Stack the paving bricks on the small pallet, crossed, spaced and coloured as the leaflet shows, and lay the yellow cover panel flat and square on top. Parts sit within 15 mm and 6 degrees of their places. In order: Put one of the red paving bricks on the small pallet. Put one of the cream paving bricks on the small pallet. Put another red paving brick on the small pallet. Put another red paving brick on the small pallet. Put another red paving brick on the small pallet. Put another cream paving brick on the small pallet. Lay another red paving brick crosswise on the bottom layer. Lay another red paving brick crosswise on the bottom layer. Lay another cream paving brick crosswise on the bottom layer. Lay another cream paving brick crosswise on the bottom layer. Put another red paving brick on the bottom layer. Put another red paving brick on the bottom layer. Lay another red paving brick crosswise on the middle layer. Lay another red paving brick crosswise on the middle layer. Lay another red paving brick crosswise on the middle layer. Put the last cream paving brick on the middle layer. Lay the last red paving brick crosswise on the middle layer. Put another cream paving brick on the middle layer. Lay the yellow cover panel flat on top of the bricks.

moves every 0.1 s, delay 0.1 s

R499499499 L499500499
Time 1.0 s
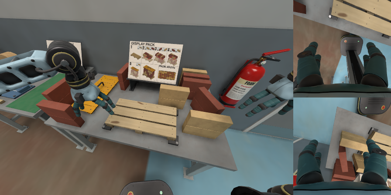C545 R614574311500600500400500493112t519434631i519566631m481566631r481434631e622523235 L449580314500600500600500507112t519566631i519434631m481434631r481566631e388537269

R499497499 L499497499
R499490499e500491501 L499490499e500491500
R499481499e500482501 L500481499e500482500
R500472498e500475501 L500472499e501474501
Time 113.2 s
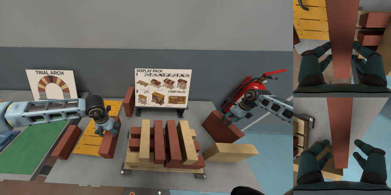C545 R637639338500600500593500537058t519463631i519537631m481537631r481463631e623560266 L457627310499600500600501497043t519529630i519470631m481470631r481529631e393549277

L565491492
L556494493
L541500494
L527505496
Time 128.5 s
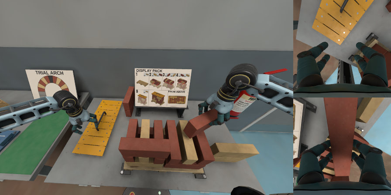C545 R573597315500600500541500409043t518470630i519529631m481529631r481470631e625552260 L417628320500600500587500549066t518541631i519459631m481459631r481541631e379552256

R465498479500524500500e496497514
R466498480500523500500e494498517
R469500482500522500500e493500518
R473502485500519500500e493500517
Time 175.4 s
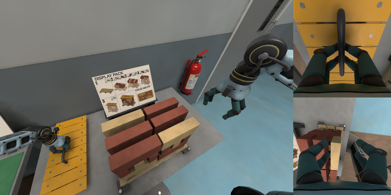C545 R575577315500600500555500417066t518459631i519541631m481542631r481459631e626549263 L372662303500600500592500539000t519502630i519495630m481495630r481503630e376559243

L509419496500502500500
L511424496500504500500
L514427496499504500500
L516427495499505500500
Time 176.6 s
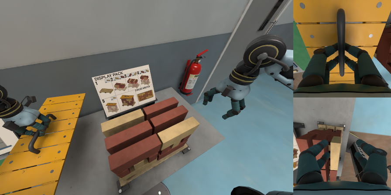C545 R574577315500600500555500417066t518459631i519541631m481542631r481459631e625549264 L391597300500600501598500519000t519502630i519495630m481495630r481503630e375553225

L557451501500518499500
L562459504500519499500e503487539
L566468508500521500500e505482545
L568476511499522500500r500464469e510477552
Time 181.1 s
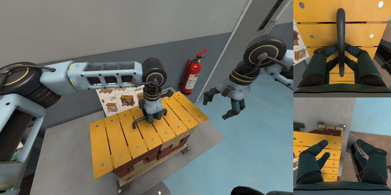C545 R574577315500600500555500417066t518459631i519541631m481542631r481459631e624549264 L506591311500600500543500410000t519502630i519494630m481495630r481503630e431537296

L499501499t500509501i500493500m500493500r500508501
Lt500521501i500482500m500482500r500520501
Lt500526501i500471500m500471500r500531501
L499496499t500527500i500474500m500473500r500528500
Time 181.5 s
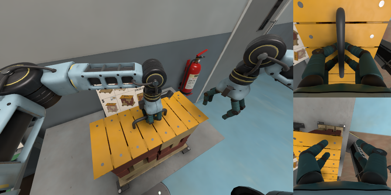C545 R574577315500600500555500417066t518459631i519541631m481542631r481459631e624549264 L506592311500600500543500410016t519516631i519484631m481485631r481515631e431537296

L499487498
L498476498m500492500
L497465499r500503500
L494461501
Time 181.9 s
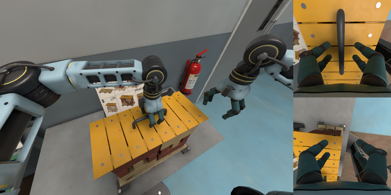C545 R574577315500600500555500417066t518459631i519541631m481542631r481459631e624549264 L506587311500600500543500410059t519538631i519463631m481463631r481537631e431535296

L485465504
L474473507
L459482510
L447488510
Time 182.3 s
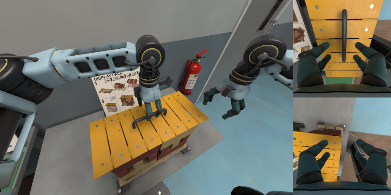C545 R574577315500600500555500417066t518459631i519541631m481542631r481459631e624549264 L502577313500600500543500410060t519538631i519462631m481462631r481538631e428532294

L438492506e451502482
L435494500
L435496491
L437496483
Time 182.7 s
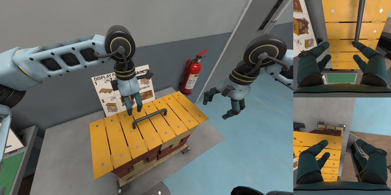C545 R574577315500600500555500417066t518459631i519541631m481542631r481459631e624549264 L483573315501600500543500409060t519538631i519462631m481462631r481538631e412532288

L440497474
L444497467
L450498462
L458498460e465505459
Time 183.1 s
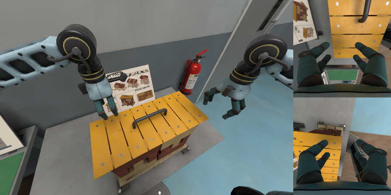C545 R574577315500600500555500417066t518459631i519541631m481542631r481459631e624549264 L461572307501600501543500410060t519538631i519462631m481462631r481538631e391536273

L468498465e474504466
L478498472
L487498482
hold
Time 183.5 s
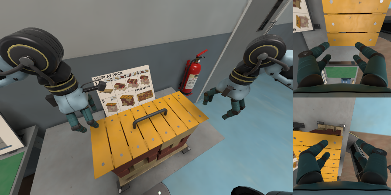C545 R574577315500600500555500417066t518459631i519541631m481542631r481459631e625549264 L450571296500600501543501410060t519538631i519462631m481462631r481538631e384538263

hold
hold
hold
hold
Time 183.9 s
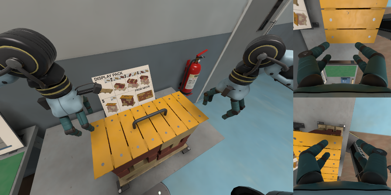C545 R574577315500600500555500417066t518459631i519541631m481542631r481459631e624549264 L449571295500600500543500410060t519538631i519462631m481462631r481538631e384538263

hold
L500500499
hold
hold
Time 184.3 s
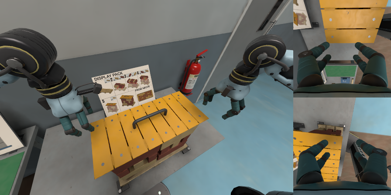C545 R574577315500600500555500417066t518459631i519541631m481542631r481459631e624549264 L450571295500600500543500410060t519538631i519462631m481462631r481538631e384538263

L500500499
hold
hold
hold
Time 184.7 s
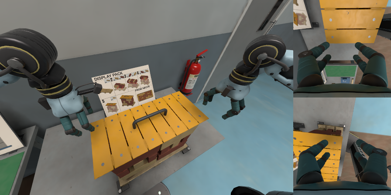C545 R574577315500600500555500417066t518459631i519541631m481542631r481459631e624549264 L450571295500600500543500410060t519538631i519462631m481462631r481538631e384538263

done
